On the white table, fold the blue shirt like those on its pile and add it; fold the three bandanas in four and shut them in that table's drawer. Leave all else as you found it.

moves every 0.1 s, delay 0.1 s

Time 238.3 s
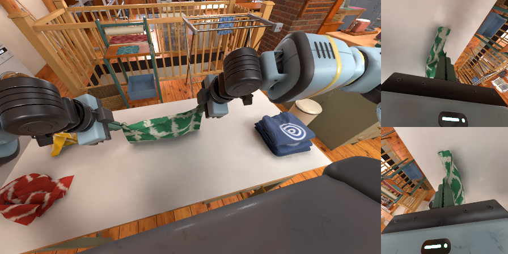C550 R510586340467584543511549413002e606537313 L445586323507584554466451580002e375548253 E485550

R506519480499500499500 L506518480
R506517480 L506517480498500500500
R506517480498500500500 L505517480
R505517480 L505517480499501499500
R505518480499499499500 L505516480499501499500
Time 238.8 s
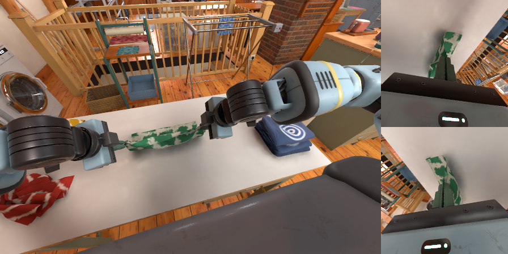C550 R514596329467585541511547412002e609543312 L448596312508585552466453582002e373553250 E485550

R504514484499499499500 L504514483
R503510489 L503510489499500500500
R502505494 L502505494
hold
L500500500
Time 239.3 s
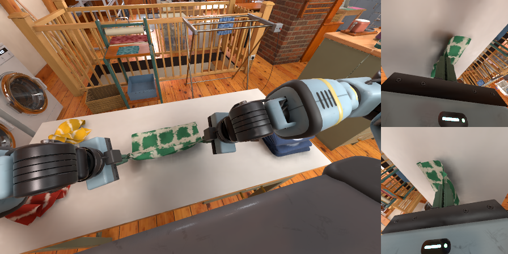C550 R515602322467586540512546412002e609546312 L450602305509586551466455582002e373556249 E485550

hold
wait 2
R501503496498500499500 L501503496497500500500
R503507491496499497500e498496502 L502507491495501500500
R505511486493498495500 L502510485492502501500
R506511483491498494500 L503511481490502502500e501498504
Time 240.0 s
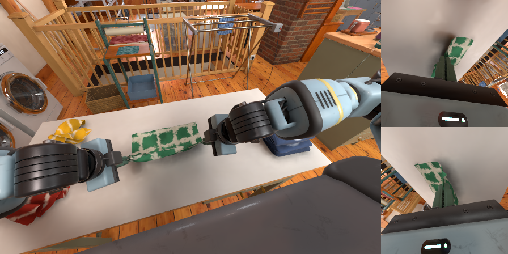C550 R516603320470588536514541410002e609544312 L451603302509588546467459585002e373556249 E485550

R507512481491498493500 L504511481489502501500
R507513481490498493500 L504513481488502501500
R506511481490498493500 L504512480488502501500
R506509481490498494500 L504510480488502501500
R505509481489498495500 L505509481488502499500
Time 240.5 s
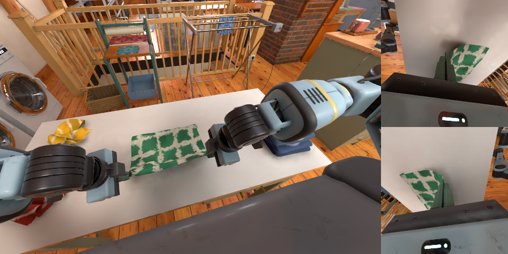C550 R520610309480596518521523405002e606545314 L453610291508596526471478593002e375557252 E485550

R505509482488498496500 L505509482487502497500
R505508482487498497500 L505508482487502497500
R504507482487498497500 L504508482487501497500
R505506482487498497500 L505507482488501497500
R505505481488498497500 L505505481488502496500
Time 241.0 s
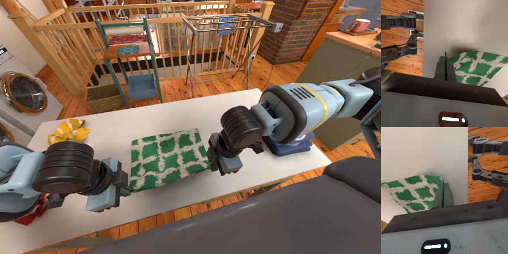C550 R522614299487599495526498403002e605548314 L455615281514599502474502597002e376559252 E485550

R506505479488498497500 L506504479488502496500
R506504479489498497500e498502501 L505503479489502497500e500502499
R505502482491499497500 L504502482491501498500e501501501
R503501487493499498500 L503501487493501499500e501501501
R502501493 L502501493496501499500
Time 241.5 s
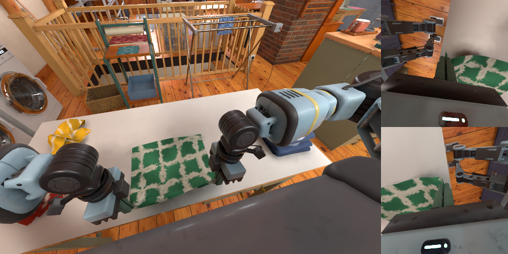C550 R525616289493597475528478407002e605549314 L458616271519597482477522595002e376561252 E485550

hold
hold
L500500500
R500500499499500500500 L500500499
R501501494497500499500 L501501494497500499500
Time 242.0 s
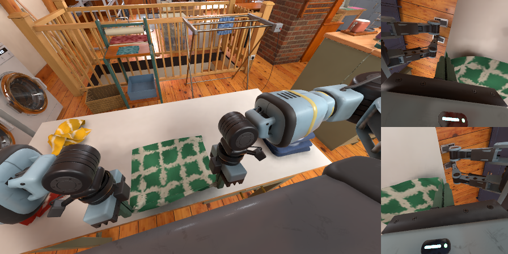C550 R526617288493596473529476407002e605550314 L458617270519596480478524595002e376561252 E485550

R503502489494500498500 L503502489494500499500
R504502487493499498500 L504503487494501499500
R503502489494499498500 L503503488494501499500
R502502493496499499500 L502501492
hold
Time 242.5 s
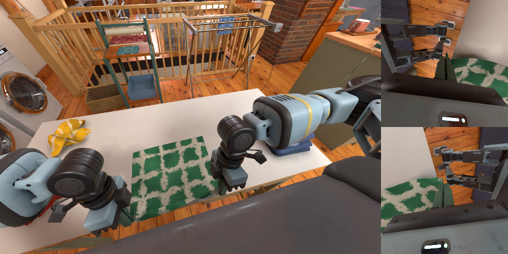C550 R527618282497593463529466411002e604552314 L460618264521593471480534592002e377564252 E485550

L500500500
hold
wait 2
R499494503 L499495503
R498488506 L498489506499500499500
R497483511499500500500 L497482510
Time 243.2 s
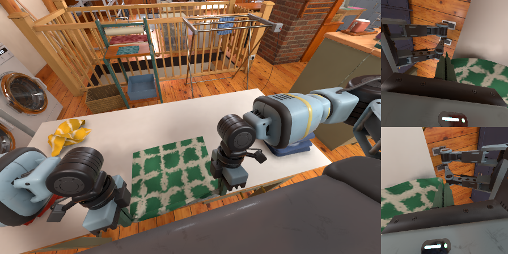C550 R527616284496593463529466411002e604551314 L460616266522593470480534592002e376562252 E485550

R496479514 L496479514499500500500
R496478517499500499500 L496479516499501500500
R495480518498500499500 L496480517
R494481520 L496482519498500500500
R494483522499500500500e494489503 L495483521498500500500
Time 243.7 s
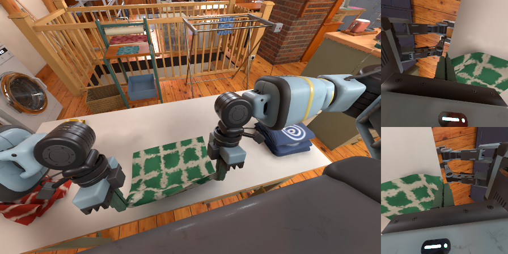C550 R524604293497592461528463411002e603546315 L457605274522592468480536591002e377557255 E485550

R495486524499499500500 L494486522498500499500e504490507
R494488525498499500500 L494489523
R493492526 L494492525499501500500
R493497527499500499500 L494496526498501500500
R493498527498500499500 L494498526498500500500
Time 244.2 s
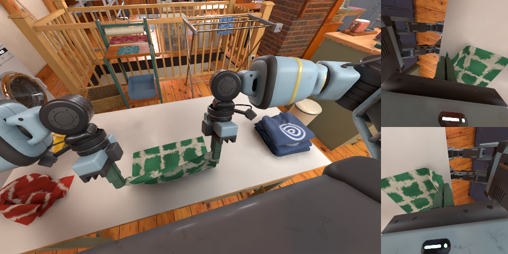C550 R521599307498591458529461413002e598543317 L454599288523591465482539590002e380554260 E485550

R493500526 L494501524498500499500
R494507524499500500500 L494507523
R494513523499500500500 L494513522499500500500
R495518522 L495517521499500500500
R495520522499500500500e487507504 L495520520499500500500
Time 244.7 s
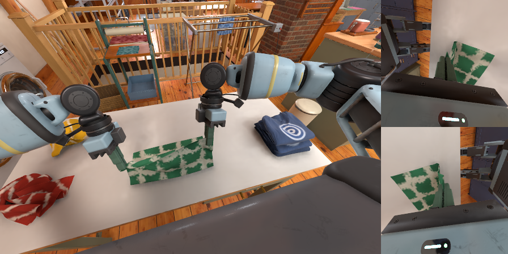C550 R518604320499590456529458414002e591546320 L451604300524590462482542589002e385556265 E485550

R494520521 L495520519499500500500e509507508
R494519520499500500500 L495519519499500500500e510504509
R495520520 L495518519499500500500
R495520520499500499500 L495519519499500499500
R495520519 L496519518499501499500
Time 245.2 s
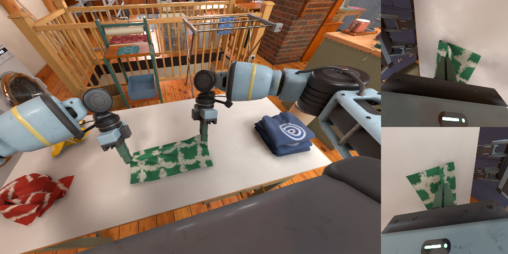C550 R515615331500588453529455415002e582552322 L448614311524588460483545588002e391560270 E485550

R495520519500500500500 L496520517
R496521519499500500500 L496520517499500500500
R496520517 L496520517
R496517514 L497516514
R497512510500499500500 L498511509500500500500
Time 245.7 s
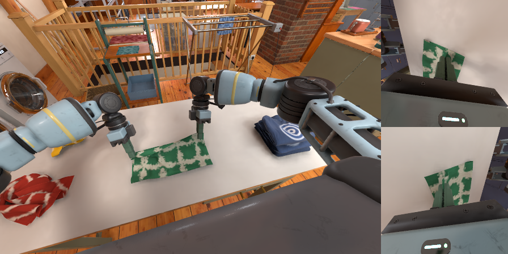C550 R512625341500588452528454416002e572558322 L446625320524587458483546587002e399565274 E485550

R499506505 L499506504
hold
R500500500
L500500500
hold
R501496497 L500496497
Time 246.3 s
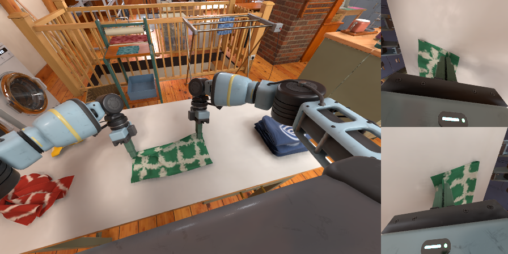C550 R512627342500588452529454416002e571559322 L446626321524587458483546587002e400566275 E485550

R502492494499500500500 L501491494499500500500
R503487492498500500500e508491501 L501485491
R503485489498500499500 L501482488498500500500e490490495
R503484487498500499500 L501480486
R504484486 L502481485498501500500
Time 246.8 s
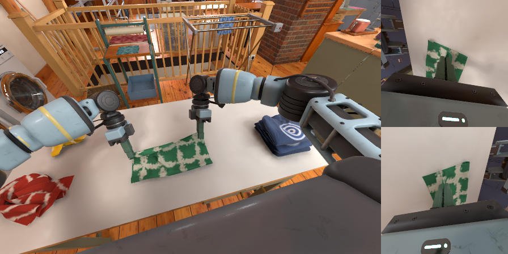C550 R513620337501587450529452417002e575555322 L446618316524587456484548586002e395562273 E485550

R505485485498500500500 L503483484
R505484485 L503482484
R505485484 L502483484
R505485484 L503484483
R506486483 L503484482
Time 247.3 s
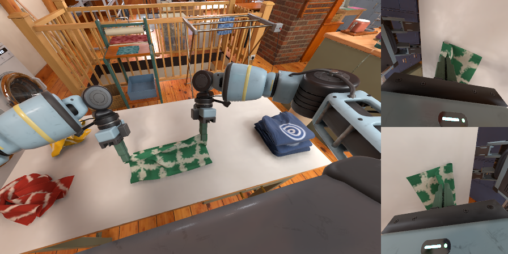C550 R516612329501586449529451418002e583551322 L448609307524586455484549586002e390559269 E485550

R506487483 L503485483
R505489486 L503488485
R504492490 L502492489
R502496495 L501496495
hold
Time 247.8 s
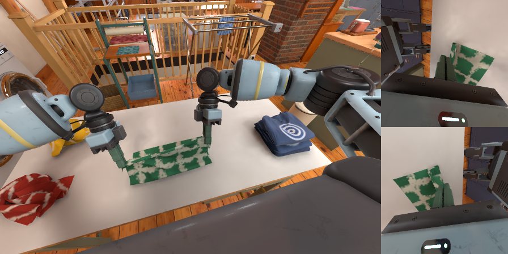C550 R518607322501586449529451418002e588549321 L450603300524586455484549586002e386557266 E485550

L499500500
hold
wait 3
R501499496e501496500 L500499497e498496499
R503497491 L501498492
R504494487 L502496487500500500500
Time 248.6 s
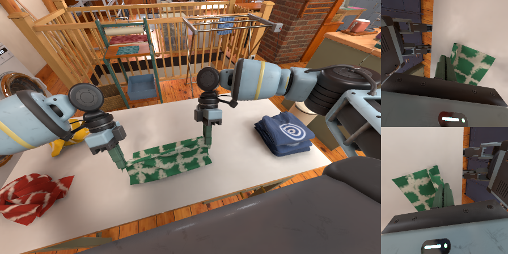C550 R518606321501586448529451418002e588549320 L450603299524586455484550585002e386557265 E485550

R504492483 L503495484
R504492481499499499500 L504495483
R505492481 L504495482
R505492481 L504495482
R505492482 L504495483
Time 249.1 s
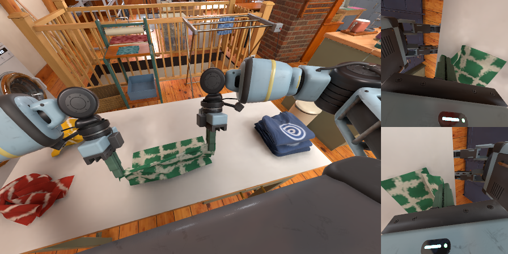C550 R520602311502586448529450418002e594547319 L452600290525586455484549586002e382556261 E485550

R504493485e506494498 L503496486
R502495489 L502497490
R501498495 L501498495
hold
hold
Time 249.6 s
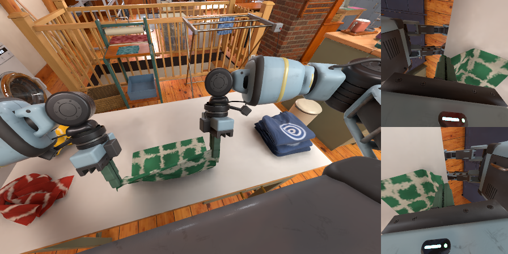C550 R521599305502586448529450418002e596545318 L454598284525586455484549585002e381555260 E485550

hold
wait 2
R499504503499500499500 L499505503498500499500
R498509507497500499500 L498510507496500499500e504503504
R497513513495499499500 L496516512495501499500
R496516517494499499500 L496518516494501498500
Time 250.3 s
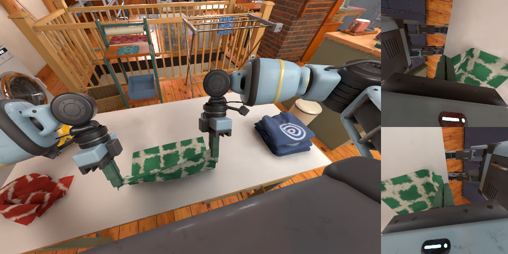C550 R521602307503584445529447420002e593547319 L453601286526584451485553583002e382557262 E485550

R495518518493499498500 L496520517493501498500
R495518518494499498500 L495520518493501499500
R496518518494499498500 L495519518494501499500
R496518518494499498500 L496518518494501498500
R495517519494499499500 L496518518494501498500
